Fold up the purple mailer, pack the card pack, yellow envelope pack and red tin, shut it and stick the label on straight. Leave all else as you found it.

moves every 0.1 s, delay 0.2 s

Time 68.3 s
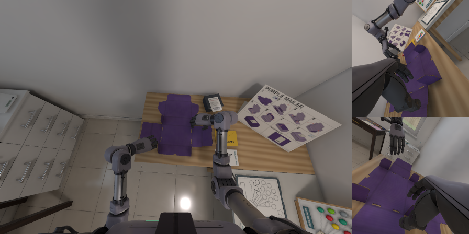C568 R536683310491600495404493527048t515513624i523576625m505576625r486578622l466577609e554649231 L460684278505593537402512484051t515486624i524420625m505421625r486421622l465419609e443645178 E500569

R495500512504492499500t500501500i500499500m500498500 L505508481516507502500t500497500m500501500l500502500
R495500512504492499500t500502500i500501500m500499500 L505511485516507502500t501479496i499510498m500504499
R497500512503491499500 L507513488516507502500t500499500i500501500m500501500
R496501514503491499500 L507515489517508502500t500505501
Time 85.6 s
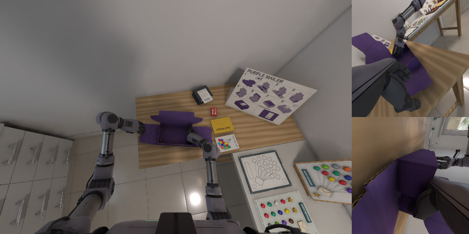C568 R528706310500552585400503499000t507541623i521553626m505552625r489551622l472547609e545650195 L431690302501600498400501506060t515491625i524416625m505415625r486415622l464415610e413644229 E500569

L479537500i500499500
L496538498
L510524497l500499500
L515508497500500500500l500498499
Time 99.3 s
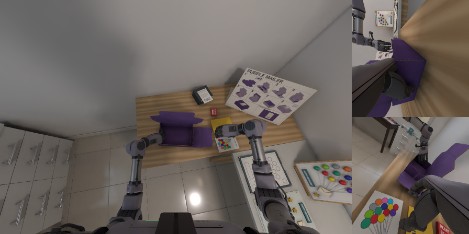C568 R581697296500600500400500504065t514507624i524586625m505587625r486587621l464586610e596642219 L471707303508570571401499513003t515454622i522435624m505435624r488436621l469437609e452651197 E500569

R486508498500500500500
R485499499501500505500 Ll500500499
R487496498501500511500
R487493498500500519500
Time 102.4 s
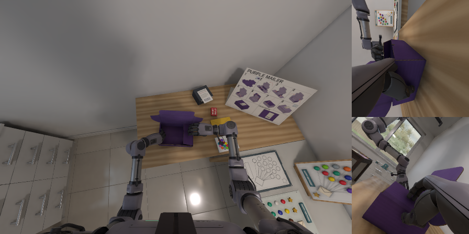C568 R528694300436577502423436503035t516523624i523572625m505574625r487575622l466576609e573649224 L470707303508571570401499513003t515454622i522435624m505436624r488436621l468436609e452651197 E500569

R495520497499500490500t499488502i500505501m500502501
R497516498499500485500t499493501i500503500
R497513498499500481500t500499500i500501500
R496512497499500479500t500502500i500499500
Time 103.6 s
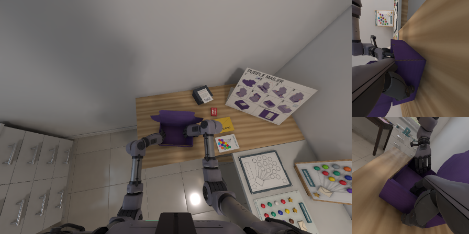C568 R526707300495600500400495504042t515518624i523575626m505575626r487576622l466576609e544650224 L471707303508571570401498513003t515454622i522435624m505436624r488436621l468436609e452651198 E500569

hold
Rt500501500i500498499m500498499l500499500
R500501498500497499500t500504500i500499500m500499500r500496500l501496500
R501501498500492498500t500505500m500500501r500495500l501495500
R501501499500493498500t500505500m500501500r500495500l501495500
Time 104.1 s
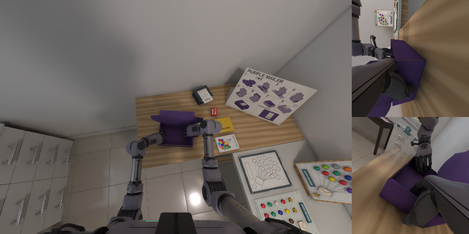C568 R526708300496600500400496504042t515518624i523575625m505575625r487576622l466576609e543650224 L471707303508571570401499513003t515454622i522435624m505436624r488436621l468436609e452651197 E500569

R502501498500497499500t500504500i500499500r500495500l501495500
R503501498t500504500r500495500l501495500
R504501498t500504500r500501500l501495500
R503501498t500504500r500501500l501495500
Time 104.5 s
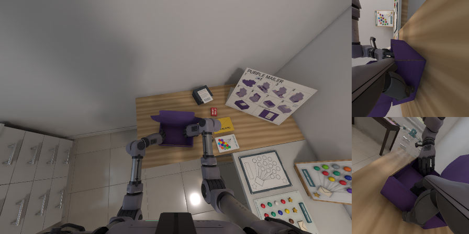C568 R527708300498600500400498496037t515524624i523575626m505575625r487570622l467570609e542650226 L471707303508571570401499513003t515454622i522435624m505436624r488436621l468436609e452651197 E500569

R503501498t500504500l501495500
R503501498t500504500l501495500
R503501498t500504500l500499500
R503501498502500502500t500504500l500501500
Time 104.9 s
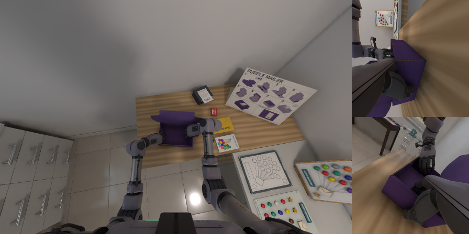C568 R528708300498600500400498496032t515529624i523576626m505575625r487571622l469563609e543650226 L471707303508571570401499513003t515454622i522435624m505436624r488436621l468436609e452651198 E500569

R503501497504500506500t500504500
R504501496507499509500t501510497i499492499m500497500r500497499l499506500
R503501496508499509500t503525489i499483496m500493498r500495499
R503501496509499509500t505537480i498475493m500489497r501493498
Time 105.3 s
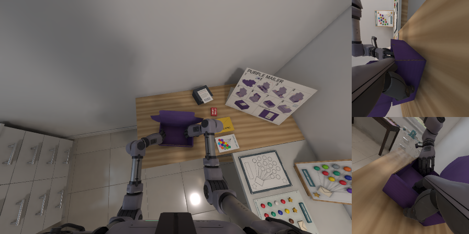C568 R528708300494600503400494495028t515533625i523576626m505575625r487571622l468564610e546650225 L471707303508571570401499513003t515454622i522435624m505436624r488436621l468436609e452651197 E500569

R502501497509499508500t505536479i498475492m500490497r501493498
R502501497506499505500t505535480i498474492m500490497l500497499
Rt505533482r500494499
Rt506531483r500495499
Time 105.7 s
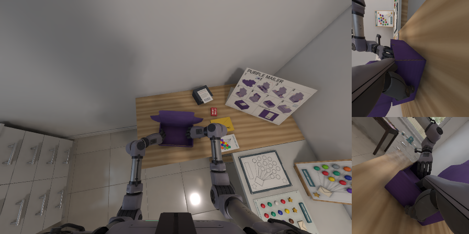C568 R530708300482597515402483492016t515540622i523571625m505570624r487567621l467569610e553652219 L470707303509570570401499513003t515454622i522435624m505436624r488436621l468436609e452651197 E500569

R496500497500500501500t507531483i499484495m500496500r500498500l500498500
Rt507530483m500496500r500498500
R497500495506500499500t506523489i499489497m500499500r500499500
R498501493513501496500t505516493i500493498m500501500
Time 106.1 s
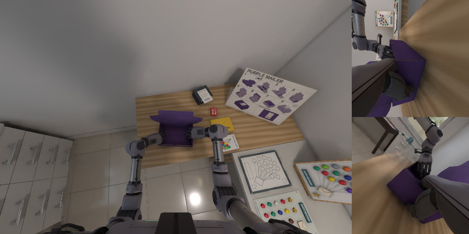C568 R530708300481597518402482492004t514544621i522563623m505563622r488562620l468566609e554652218 L470707303509570571401499513003t515454622i522435624m505436624r488437621l468437608e451651197 E500569

R499502492517502494500t504510496i500495499m500502500r500501500
R498502494519503493500t503507497i500497499m500502500
R497502494519503493500t501504499i500498500m500503501l500501500
R497502494519503494500i500497499m500501501r500501501
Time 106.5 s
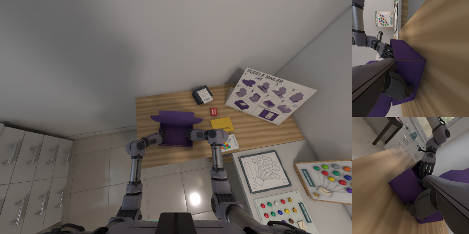C568 R531708299486593533401489491006t515544622i522564624m505564623r488562621l468565609e551652210 L471707303509570571401499514003t515454622i522435624m505436624r488436621l468436609e452651197 E500569

R498503494519502496500t500504499i500498500m500501501
R499504495518501497500t500504499
R499506495515501497500t500504499i500499500r500499500l500501500
R499509495511501498500t499503499
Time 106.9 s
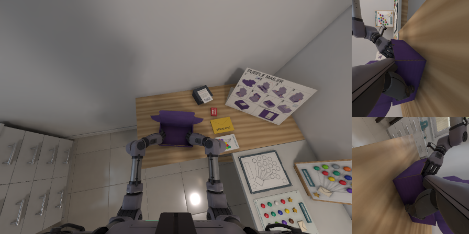C568 R530708299496579561400499494009t516542623i522564624m505567624r488564622l468566609e545650195 L471707303508571570401499513003t515454622i522435624m505436624r488436621l468436609e452651197 E500569

R499511493510500499500t500504498
R499513492510499499500
R499515491510499498500t500504499
R499517490
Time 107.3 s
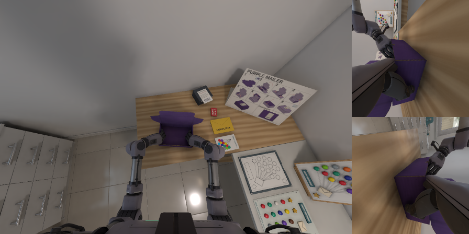C568 R530707300498572570400501496009t516542623i522564624m505567624r488563621l468567609e545649192 L471707303508571570401499513003t515454622i522435624m505436624r488436621l468436609e452651197 E500569

R499518490508498497500
hold
hold
hold
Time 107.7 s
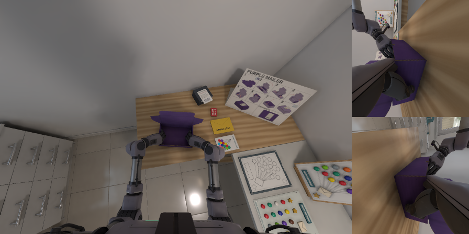C568 R531707300499570571400501497008t516542623i522564624m505567624r488563621l468567609e545649191 L471707303508571570401499513003t515454622i522435624m505436624r488436621l468436609e452651197 E500569

R499510493504499499500t500502499i500499500 L500506495503500500500t503477488i499512496m500506498r500503499
R500503495501500500500t500501500 L500502495500500500500t501494498i500503500m500502500r500501500
R500499497503499500500t501499500i500500499 L500500496t500501500i500499500m500499500r500499500l500499500
R499498497i500501500m500501500r500501500l500501500 L501500496
R498500497503499499500t500499500m500502500r500502500l500502500 L502501497501501500500t500500499i500500499r500499500l500498500
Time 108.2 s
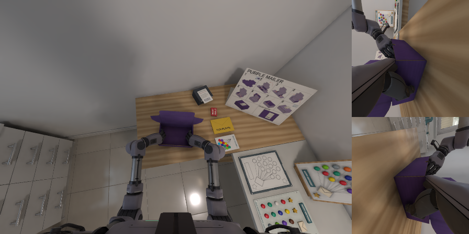C568 R531707299499573568400500498009t515542623i522565625m505567624r488563621l468567609e545649193 L471706303508572568401499513004t515454622i522435625m505435625r488436622l468436609e452651198 E500569

R496503496500500499500t500498500i500501500m500502500 L504504497498502501500t500500499i500499500m500499500r500499500
R495505496498500499500t500496500i500504500m500504500r500504500l499504500 L505505497497502501500t500502499i500496500m500496500r500496500l499496500
R496504496497500499500t500488500i501508500m500508500r499507500l498507500 L505505496498501501500t500512500i501492500m500492500r499493500l498493501
R498498497t500480500i501511501m500511501r499510500l498509500 L503499497t501521501i501489501m500489501r499491500l498490501
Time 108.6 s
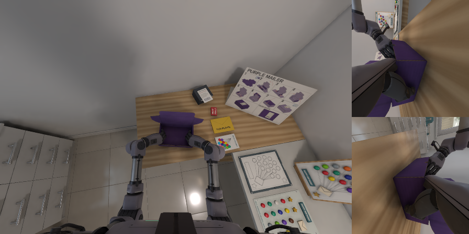C568 R530707298499573569400501497014t516539624i522566625m505569624r488565622l467568609e544649192 L471707302509573568401498515009t515458623i522434624m505434625r488435622l468434609e453651198 E500569

R500489498499499501500t500480500m500508501r499507500 L501491498499501499500t501525501i501490501m500490501r499491500l498491500
R502478498498496504500t499490500 L498479499498504496500t500514501m500495500r500495500l499495500
R504470498497493508500t499499500i500501500m500499500l500500501 L495470499496507492500t500503501i500498500m500499500r500499500
R508468498497494510500i500498500l500498501 L492467498494508491500i500501500m500501500r500502500l500501500
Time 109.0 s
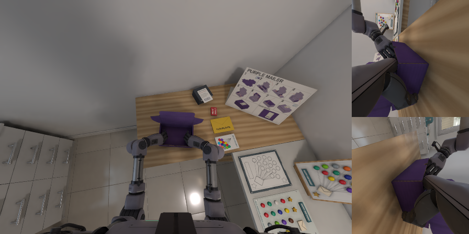C569 R529705297498575566400501496043t516520624i523577625m505579625r487575622l466577609e542649192 L473705301510575566401499516041t515478624i523422625m505423625r487425622l466424609e454650198 E500569

R512471497496497511500m500497500 L491469497492507491500i500502500m500502500l500502500
R517482497494505509500i500498500 L488478496488502494500i500503500m500503500r500501500
R521493497492512506500m500497500 L485487495484498497500i500503500
R523499497492516505500i500499500 L483491495482496498500i500503500
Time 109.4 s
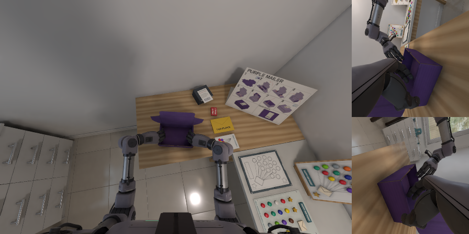C568 R532692296484577562401488489044t515518624i523576625m505578625r487575622l466577610e555650192 L470692299525578558404512526045t515482625i523421626m505422625r487425622l466423609e443651201 E500569

R523499497493516504500 L483493495482496499500
R523499497493516504500 L484493496483496499500
R523499498492516504500 L485493496483496499500
R524499498492517504500 L484493495482496499500
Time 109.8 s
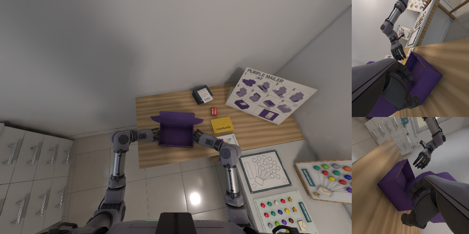C568 R541690294489582556403480511042t515519624i523575625m505575625r487575622l466576610e565648187 L464688296526589538404521517042t515481625i523424626m505424625r487425622l466424609e432651206 E500569

R523499498493516504500 L484493495482496499500
R523499497493516503500 L484494495482496499500
R524499497492516504500 L484494496483496499500
R523499498492516504500 L490496498490498499500
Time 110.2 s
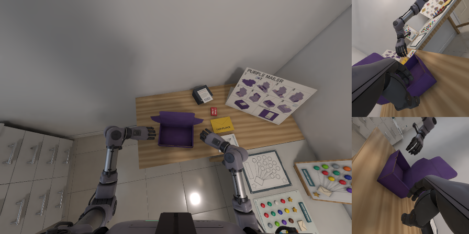C568 R552690293496588547410477537042t515519624i523575625m505575625r487575622l466576610e573646183 L457685293525596515403525505042t515481625i523425626m505424625r487425622l466424609e422649211 E500569

R524499498492516504500 L497499499
R524499497492516503500
R524500497492516503500
R523500498493517504500
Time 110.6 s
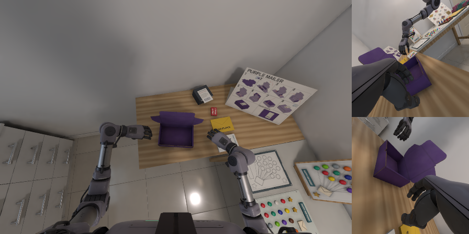C568 R562690291501593537423477560042t515519624i523575625m505575625r487575622l466576610e581643181 L452683292526597500404526498042t515481625i523425626m505425625r487425622l466424609e416647214 E500569

R524499498493517504500
R524499498492516504500
R524499498492516504500
R523499498492516504500
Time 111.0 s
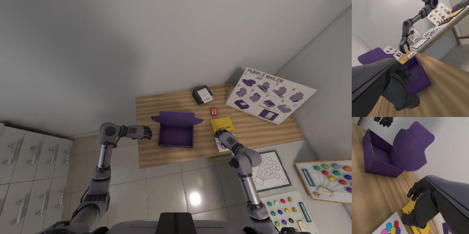C568 R574689290503597524444482581042t515519624i523575625m505575625r487575622l466576610e590638180 L453683291526596500404526498042t515481625i523425626m505425625r487425622l466424609e416647214 E500569

R523500497492516503500
R524503498492516503500
R523509498493515504500
R516526499495511503500
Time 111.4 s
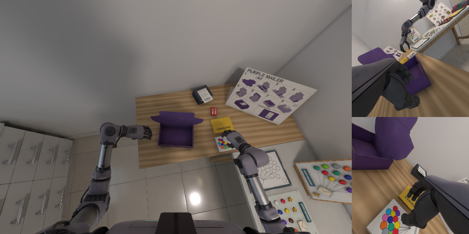C568 R583689288502599512463489592042t515519624i523575625m505575625r487575622l466576610e596635180 L453683291526596500404526498042t515481625i523425626m505425625r487425622l466424609e416647214 E500569

R508539499497506501500
R501529499
R500510500
hold
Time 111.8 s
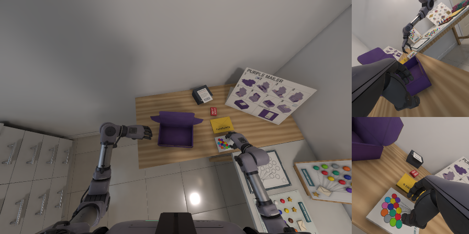C568 R590699287498600504480496598042t515519624i523575625m505575625r487575622l466576610e595637182 L453683291526596500404526498042t515481625i523425626m505425625r487425622l466424609e416647214 E500569

hold
hold
hold
L500500501
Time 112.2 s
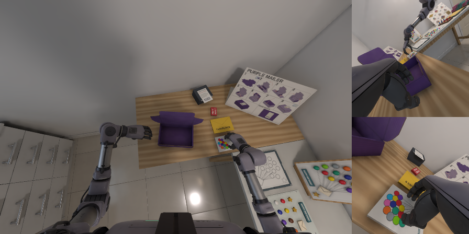C568 R590702287499600504480496598042t515519624i523575625m505575625r487575622l466576610e594638183 L453683291526597500404526498042t515481625i523425626m505425625r487425622l466424609e416647214 E500569

R500499502 L500500502
hold
hold
hold
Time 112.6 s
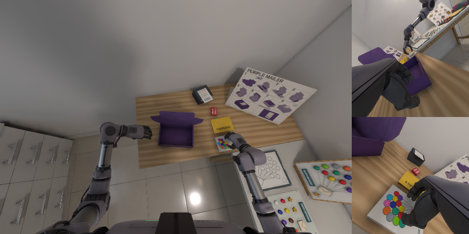C568 R590701288499600504480496598042t515519624i523575625m505575625r487575622l466576610e594638183 L453683292526596500404526498042t515481625i523425626m505425625r487425622l466424609e417647215 E500569

hold
Rt500495501i501508499m500503500
Rt500477501i503527496m500518499r499509500l499503499
Rt500458493i504542489m500534494r497529496l497514497
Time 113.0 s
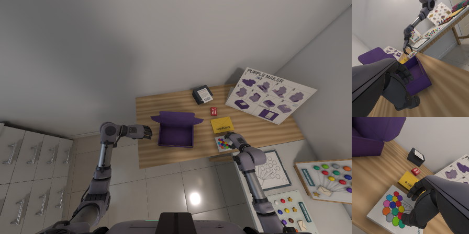C568 R590702288499600504480496598042t515518624i523575625m505575625r487575622l466576610e594638183 L453683292526597500404526498042t515481625i523425626m505425625r487425622l466424609e417647215 E500569

Rt501455485i505544482m500547484r496541490l492535486
Rt501467482m500539481r496542483l492538480
Ri502515489l493531477
hold
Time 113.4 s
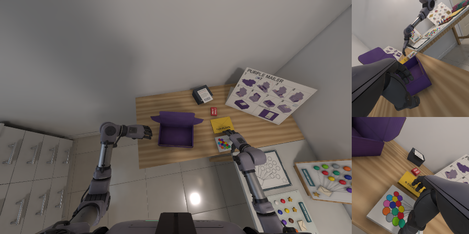C568 R590702288499600504480496598096t515474617i528623612m505619615r483611615l460603602e594638183 L453683292526597500404526498042t515481625i523425626m505425625r487425622l466424609e417647215 E500569

Rr499507495l498507492
R500501500t499500500i500498502m500499501r500500501l500499501
R500508501t500503502i499495505m500496505r500496504l501496505
R500516502500501500500l501495506
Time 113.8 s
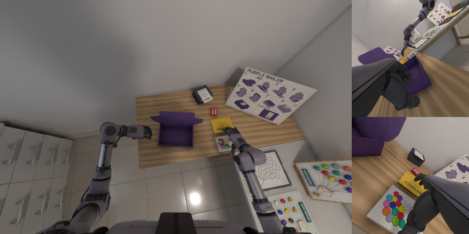C568 R590702288499600504480496598096t515462607i529632604m505633605r481631603l455625582e594638183 L453683292526597500404526498042t515481625i523425626m505425625r487425622l466424609e417647215 E500569

R500518502t500505503i499495505m500495505r501495504l501495505
R500516501t500505504i499494505m500494505r501495504l501495505
R501513500t500504505i499494505m500494504r501495504l501495505
R500509500t500504505i499494505m500494504r500496504l501495504
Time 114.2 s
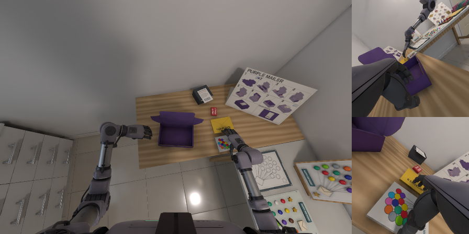C568 R590708288499600504480496598096t515467610i528626611m505628611r482625609l457615593e590640185 L453683292526597501404526498042t515481625i523425626m505425625r487425622l466424609e417647215 E500569

R500504500t500505504i499494504m500495504r500496504l501495503
Rt500505503i499493505m500496504r501495504l501495503
Ri499494504m500495504r501494504l501496503
Rt500503501i499494504m500494504r501493504l501496503
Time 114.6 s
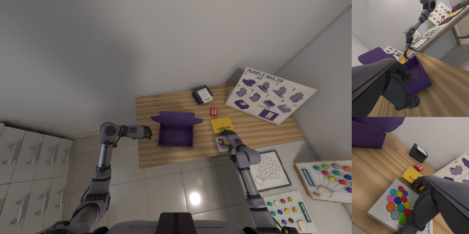C568 R590711288499600505480495598096t515472616i527618617m505621616r483620614l459608599e588641186 L453683292526597501404526498042t515481625i523425626m505425625r487425622l466424609e417647215 E500569

Ri499493504m500493504r501494503l501496503
Rt500503501i499494504m500493504r501494503l501496503
Rt500505502i499493503m500492504r500495503l501497502
Ri499493503m500492504r500496502l501497502
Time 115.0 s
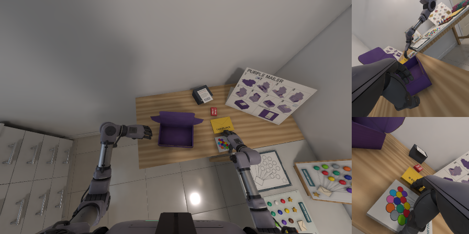C568 R590710289499600506480494598096t516477617i526610622m505620618r483611619l460603602e589641185 L453683292526597501404526498042t515481625i523425626m505425625r487425622l466424609e417647215 E500569

Ri499494501m500491504r500495501l501497501
Rt499504502i500497500m500491504r500495501
Rt499505503i500496500m500490504r500496501
Rt500499500i500501500r501494500l499502499
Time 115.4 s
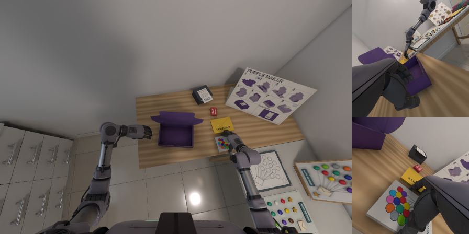C568 R590710289499600506480493598096t516481619i525601626m505619620r484605621l461599605e589641185 L453683292526596501404526498042t515481625i523425626m505425625r487425622l466424609e417647215 E500569

Rt500499499m500490504
Rr500496500
Ri500499500m500490504r500501500
Rm500489504l499504498
